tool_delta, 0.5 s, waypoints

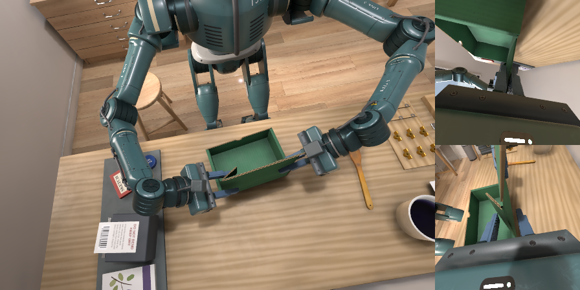R -15 548 129, 80 54 25, 30 0 -95, 36. L 124 554 170, -79 58 -21, 26 1 -97, 7. Base. Camera 680, -8 91 40, 100 9 0

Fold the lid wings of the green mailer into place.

R501504502500500500492 L499499500500500500499 B500500500
